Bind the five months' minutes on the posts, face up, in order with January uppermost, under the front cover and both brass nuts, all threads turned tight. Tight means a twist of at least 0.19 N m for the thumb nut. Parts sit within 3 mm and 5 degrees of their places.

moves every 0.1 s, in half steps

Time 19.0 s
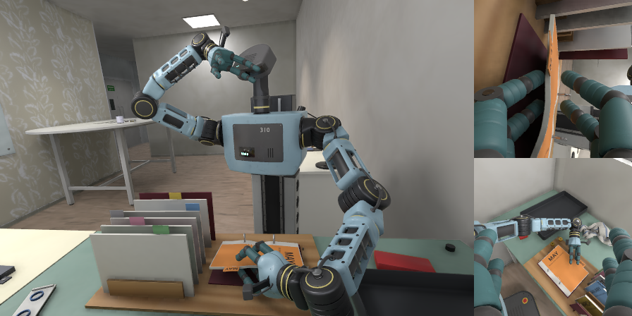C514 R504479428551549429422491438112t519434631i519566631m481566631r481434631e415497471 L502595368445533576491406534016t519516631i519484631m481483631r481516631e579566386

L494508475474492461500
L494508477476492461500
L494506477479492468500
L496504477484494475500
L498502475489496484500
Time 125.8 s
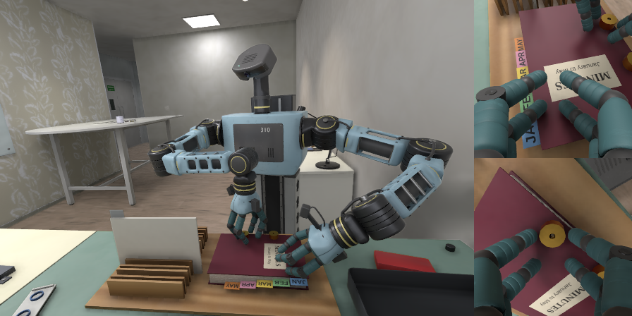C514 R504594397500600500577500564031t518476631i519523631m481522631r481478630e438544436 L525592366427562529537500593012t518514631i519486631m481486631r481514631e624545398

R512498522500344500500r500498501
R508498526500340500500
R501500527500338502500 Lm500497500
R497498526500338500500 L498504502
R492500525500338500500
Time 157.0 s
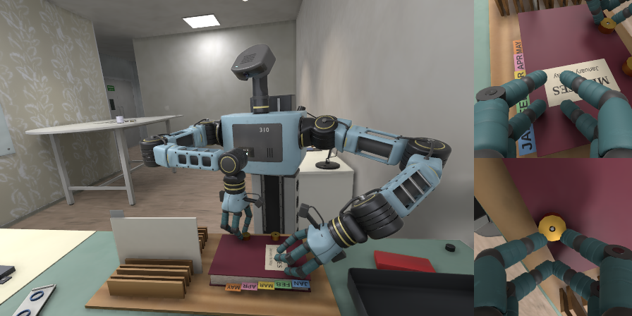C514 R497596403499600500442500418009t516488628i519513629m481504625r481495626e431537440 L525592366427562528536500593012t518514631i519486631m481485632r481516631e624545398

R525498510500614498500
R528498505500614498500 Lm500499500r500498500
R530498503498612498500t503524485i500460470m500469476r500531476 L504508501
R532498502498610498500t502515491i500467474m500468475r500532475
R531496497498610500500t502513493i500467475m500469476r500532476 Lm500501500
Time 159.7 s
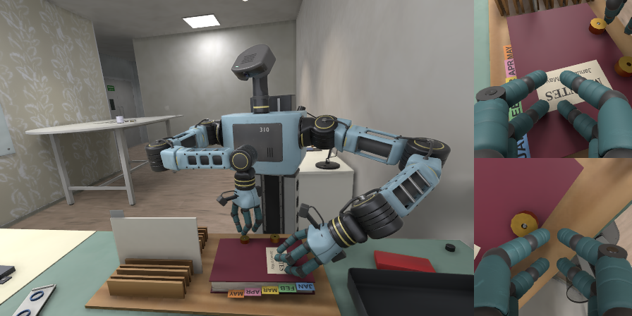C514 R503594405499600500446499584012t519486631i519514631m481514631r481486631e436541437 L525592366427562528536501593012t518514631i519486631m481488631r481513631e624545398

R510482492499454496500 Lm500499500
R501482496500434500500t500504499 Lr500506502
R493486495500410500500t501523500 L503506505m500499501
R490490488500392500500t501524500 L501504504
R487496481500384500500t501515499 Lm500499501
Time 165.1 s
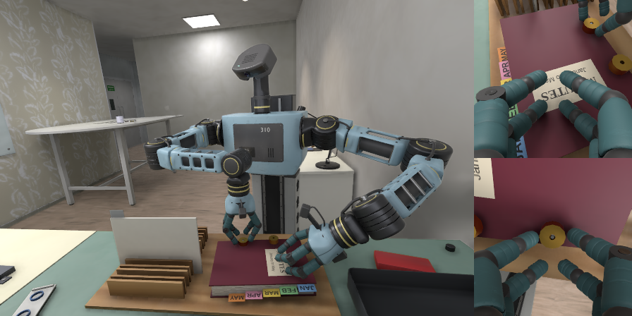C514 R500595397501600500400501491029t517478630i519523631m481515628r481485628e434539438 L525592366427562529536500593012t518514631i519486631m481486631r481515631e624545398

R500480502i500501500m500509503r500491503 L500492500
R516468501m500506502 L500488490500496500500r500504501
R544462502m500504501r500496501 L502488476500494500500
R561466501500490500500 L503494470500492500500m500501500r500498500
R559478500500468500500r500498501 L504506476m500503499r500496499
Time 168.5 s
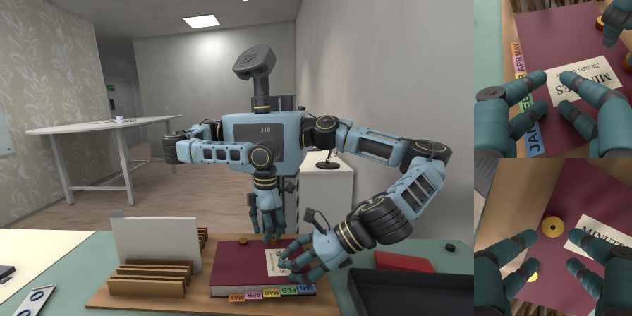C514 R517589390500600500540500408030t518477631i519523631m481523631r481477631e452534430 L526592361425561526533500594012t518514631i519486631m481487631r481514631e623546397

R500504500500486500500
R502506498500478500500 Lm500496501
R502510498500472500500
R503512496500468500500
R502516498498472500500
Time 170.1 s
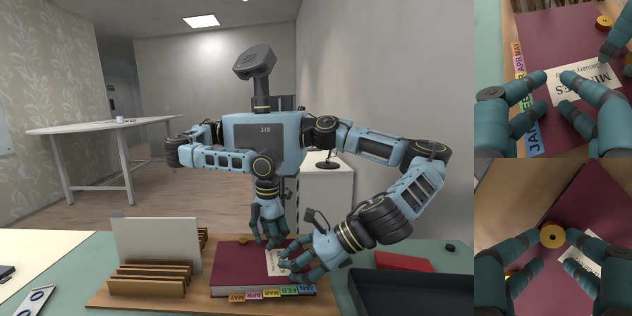C514 R518595390500600500560500420021t519482632i519519632m481517631r481483631e453536429 L526592361425561526533500594012t518514631i519486631m481487631r481513631e623546397

Rt500508497i500487495m500488496r500512495
Rt500520489i500469482m500474485r500526484
Rt500529481i500457468m500464472r500536471 Lr500505502
R500500502500508500500t500530482m500471477r500529477
R496498510500550500500t500533481i500455467m500469476r500531476
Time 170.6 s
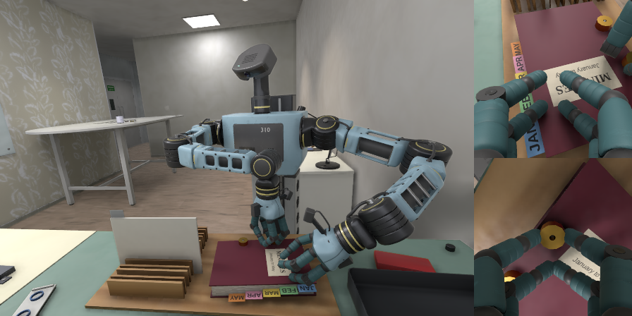C514 R518595390500600500558500418018t519483630i519517631m481505626r481495625e453536429 L526592361425561526533500594012t518514631i519486631m481487631r481514631e623546397

R493498517500598498500 Lm500494502
R494498523500638498500i500455466
R497498526500656498500e485512505
R503498527500664500500e491514505
R508498526502666500500
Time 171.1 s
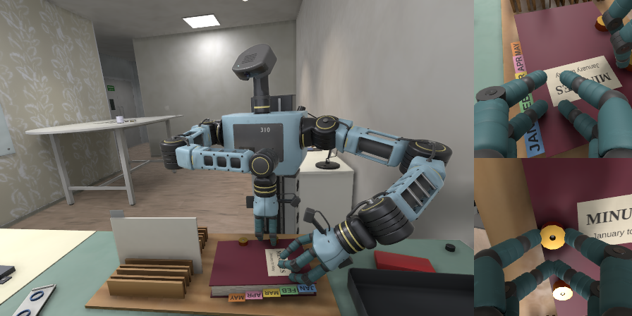C514 R518595394500600499471499404018t518483630i519517631m481505626r481496626e450537430 L526592361425561526533500594012t518514631i519486631m481487631r481514631e623546397

R514498525502668498500
R519496522500668498500 Lm500493502
R522496516500670498500
R525498510500670500500
R526498505500668498500
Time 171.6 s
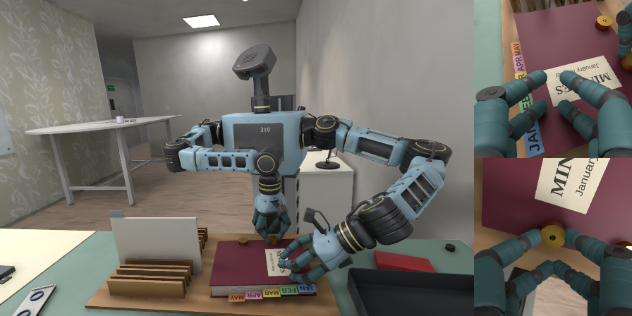C514 R521595397500600500401500485018t518483630i519517631m481505626r481496626e452540430 L526592361425561526533500594012t518514631i519486631m481486631r481513631e623546397

R527498499500668498500
R524496492500668498500e529518495
R522496488500668500500 Lr500506502
R517496483500668500500 Lm500493502
R514498478500668500500
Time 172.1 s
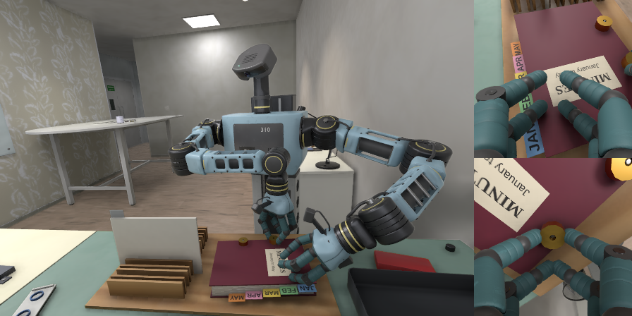C514 R526595395500600501443500582018t518483630i519517631m481505626r481496626e457542429 L526592361425561526533500594012t518514631i519486631m481486631r481513631e623546397

R508496477498668500500
R503498474498670500500
R496498475498668500500
R492496476498668500500
R485496479500668500500e504516503 Lr500507502
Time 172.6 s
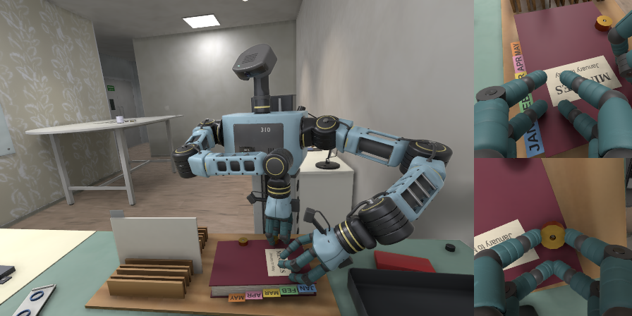C514 R526595390500600500550500587018t518483630i519517631m481505626r481496626e460544429 L526592361425561526533500594012t518514631i519486631m481486631r481513631e623546397

R483496483500660500500t500525488i500463477m500475483r500524483e501520504
R484498489500618500500t500509497i500486495m500491495r500509495
R491496494500570500500t500499500i500501500m500501500r500499500 Lm500492502
Rt500497500i500503500m500503500r500497500
Rt500496500i500504500m500504500r500496500 Lr500507501
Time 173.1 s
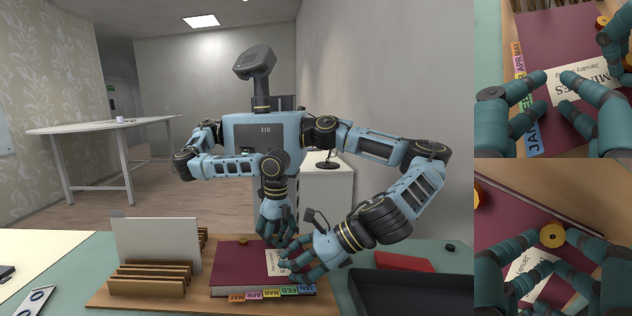C514 R524595388501600500591499541024t518480630i519520631m481508627r481493627e460547430 L526592361425561526533500594012t518514631i519486631m481486631r481514631e623546397

hold
Rm500504501r500496501
Ri500502500m500509503r500491503
Rm500511503r500489503 Lr500505502
Rt500499501m500510503r500490503
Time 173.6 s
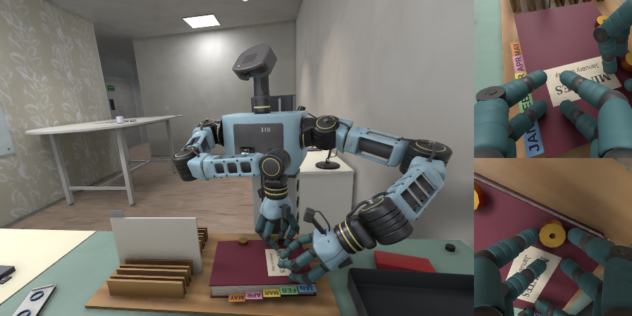C514 R524595388501600500592500540029t518478630i519523631m481518629r481483629e460547430 L526592361425561526533500594012t518514631i519486631m481486631r481516631e623546397

R500500502500492500500r500493502 Lr500504502
R505498507500452500500m500504501
R510496512500406502500r500497501
R513496517500368502500 Lr500504502
R515496521500350500500
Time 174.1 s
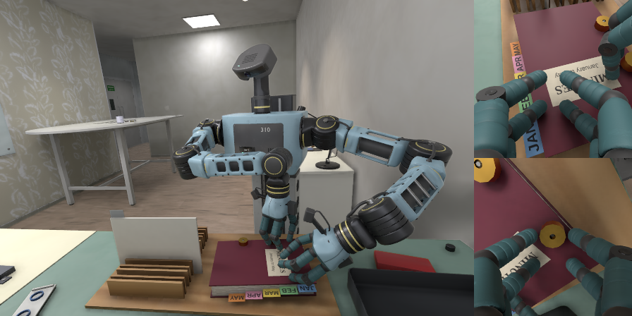C514 R525594390500600500563500578030t518477631i519523631m481523631r481477631e460546429 L526592361426561526533500594012t518514631i519486631m481486631r481515631e623546397

R510498524500342500500
R506498525500340500500 Lr500503502
R499500526500338500500
R494500525500338500500 Lr500503501
R488500524500338500500
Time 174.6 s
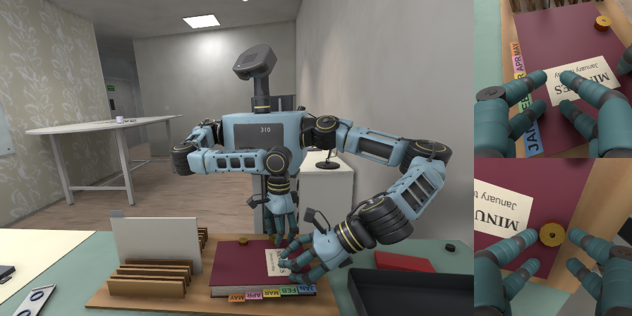C514 R526594394500600500462500592030t518477631i519523631m481523631r481477631e458542429 L526592361426561526533500594012t518514631i519486631m481485631r481515632e623546397

R484500522500338500500 Lm500494503
R481498517500338500500e477494504
R477500514500338500500
R474500508500338500500 Lm500494502r500502501
R473500503500338500500
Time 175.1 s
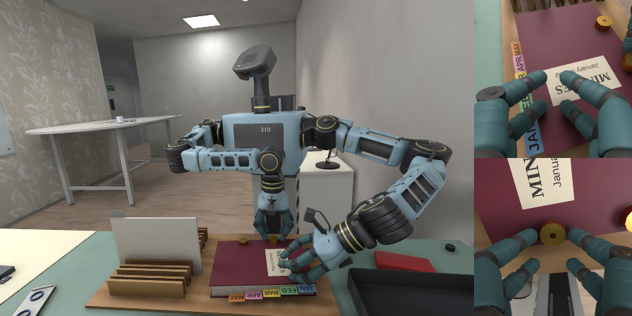C514 R523594397500600500402500521030t518477631i519523631m481523631r481477631e454541430 L526592361425561526533500595012t518514631i519486631m481486632r481515632e623546397

R474500497500336500500
R475498492500338500500 Lr500501500
R478500488500338500500
R481500482500338500500
R483500479500338500500 Lr500501500
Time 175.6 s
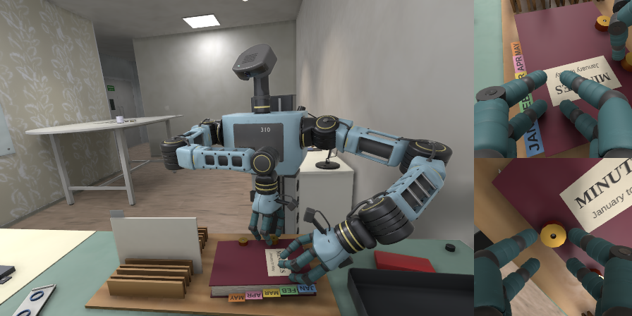C514 R518594395500600500445500417030t518477631i519523631m481523631r481477631e450538430 L526592361425561526533500595012t518514631i519486631m481486631r481516631e623546397

R490500478500338500500 Lr500499500
R496502477500336500500
R500504476498344500500
R501502482498384500500 Lm500494501
Lr500499500
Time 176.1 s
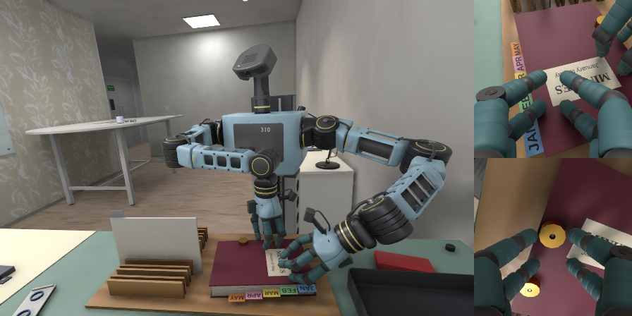C514 R518595390500600500538500407030t518477631i519523631m481523631r481477631e452536430 L526592361425561526533500594012t518514631i519486631m481485631r481515631e623546397

hold
Lr500499500
Lm500496502r500499500
hold
R500500502500498500500
R500502500500494500500
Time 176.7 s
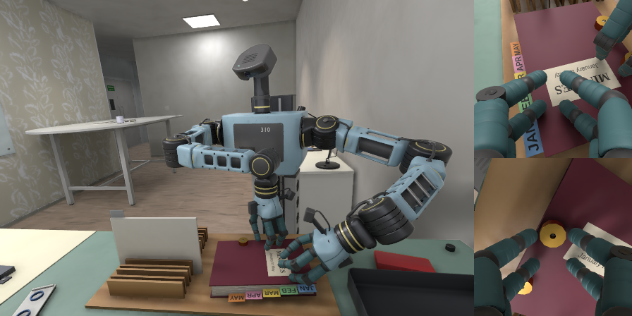C514 R518595390500600500545500410030t518477631i519523631m481523631r481477631e452536430 L526592361425561526533500594012t518514631i519486631m481485631r481515631e623546397

R500502500500490500500t500507500i500493500m500495500r500506500 Lr500498500
Rt500512500i500488500m500489500r500512500
Rt500509500i500491500m500491500r500509500 Lm500496502
Rt500509496i500486494m500488495r500512495 Lm500497501r500498499
Rt500521488i500468481m500474484r500526484
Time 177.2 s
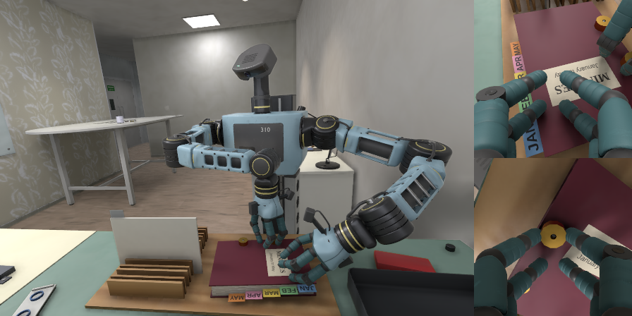C514 R518595390500600500549500413021t518482632i519519632m481513630r481488630e452536430 L526592361425561526533500594012t518514631i519486631m481485631r481515631e623546397

Rt500529482i500457469m500465474r500535474
R500500502500508500500t500530482i500457468 Lr500497499
R497498508500550500500i500457468r500528478
R495498515500598500500
R496498522500636500500e489512504 Lm500497502
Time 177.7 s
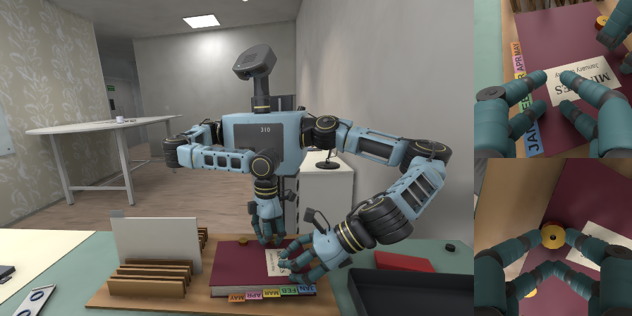C514 R518595391500600500530500405018t518483630i519517631m481505625r481495626e451536430 L526592361425561526533500594012t518514631i519486631m481485631r481515631e623546397

R499498526500656500500
R506498525500664500500
R512498524500668498500 Lm500497502r500499500
R517498521500670498500 Lr500501501
R519498518500670498500
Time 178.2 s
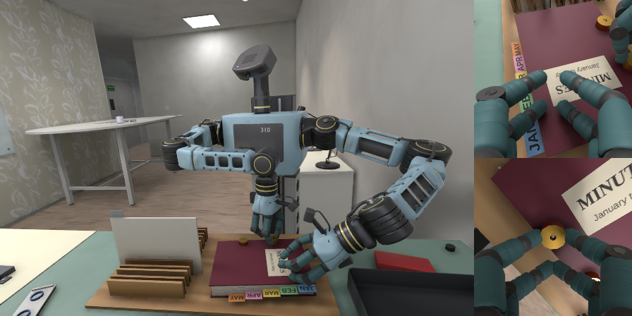C514 R519595395500600499431500428018t518483630i519517631m481505625r481495626e451539430 L526592361425561525533501594012t518514631i519486631m481486631r481513631e623546397

R522498512500670498500 Lm500497501
R525498506500668498500 Lr500502500
R526498501500668498500e525518496
R525498496500668500500 Lm500497501
R522498490500668500500i500456467 Lr500502501
